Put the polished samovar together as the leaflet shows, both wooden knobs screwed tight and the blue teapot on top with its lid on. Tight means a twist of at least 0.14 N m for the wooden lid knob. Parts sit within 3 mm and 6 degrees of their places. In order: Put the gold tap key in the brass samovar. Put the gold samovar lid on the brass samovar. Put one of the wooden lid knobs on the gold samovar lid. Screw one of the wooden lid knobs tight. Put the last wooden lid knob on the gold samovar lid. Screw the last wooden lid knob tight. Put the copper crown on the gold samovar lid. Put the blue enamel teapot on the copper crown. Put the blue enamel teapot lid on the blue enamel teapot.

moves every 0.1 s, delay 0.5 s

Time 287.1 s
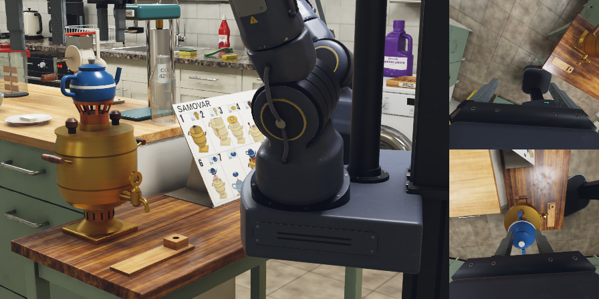C514 R437532642500600500577500437045e513485639 L428525514500600500527500596110e499466480

R516499512
R508499505
hold
hold
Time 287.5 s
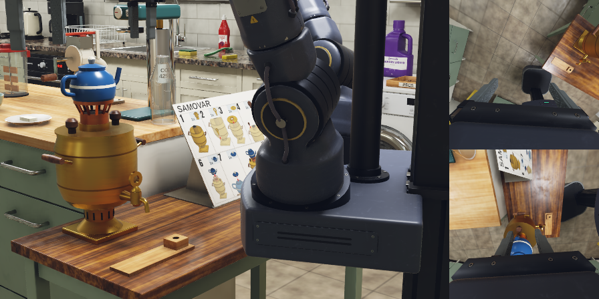C514 R453532655500600500577500437045e529479643 L428525514500600500527500596110e499466480

hold
hold
hold
R501499498
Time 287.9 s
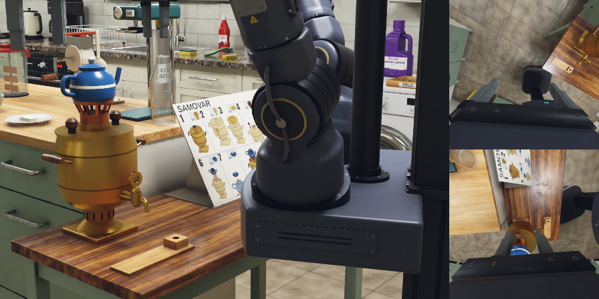C514 R458531659500600500577500437045e535477643 L428525514500600500527500596110e499466480

hold
R501499499
hold
hold
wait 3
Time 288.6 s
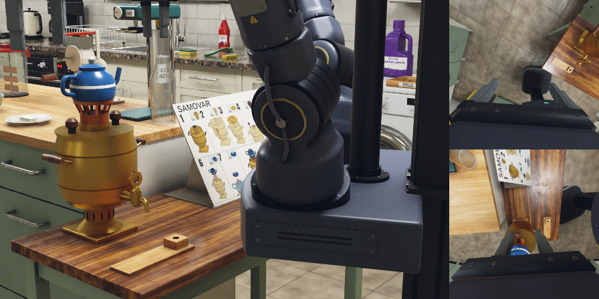C514 R458531659500600500577500437045e535477643 L428525514500600500527500596110e499466480

hold
hold
hold
hold
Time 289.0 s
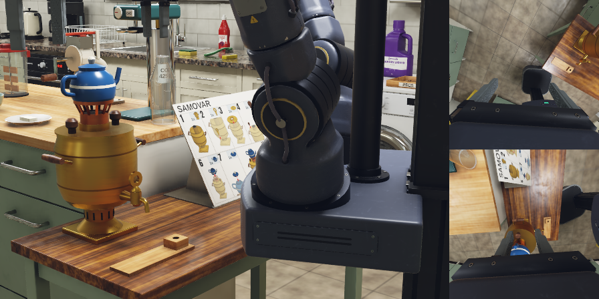C514 R458531659500600500577500437045e535477643 L428525514500600500527500596110e499466480

hold
hold
hold
hold
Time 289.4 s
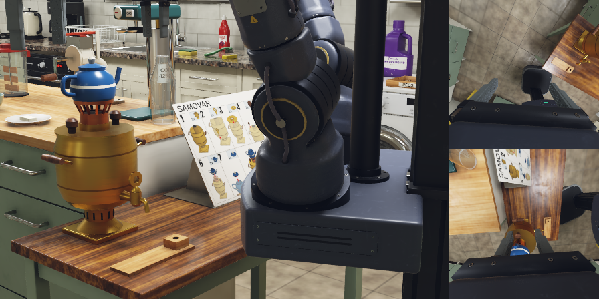C514 R458531659500600500577500437045e535477643 L428525514500600500527500596110e499466480

done
